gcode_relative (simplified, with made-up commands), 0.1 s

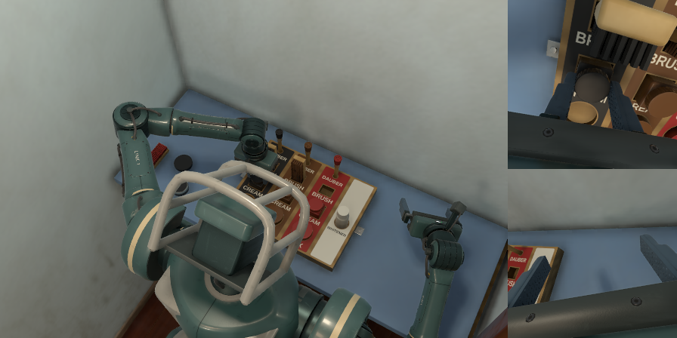R 501 -249 127, 74 40 -54, 35 -92 -19, 110. L 410 197 62, -1 0 -100, 4 -100 0, 39. Base. Camera -233 -288 1369, 42 33 -84, 52 -85 -7

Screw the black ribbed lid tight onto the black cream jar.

T2 G91 G1 X0.4 Y0.0 Z-0.3 A0.0 B0.0 C-3.7 S27.5
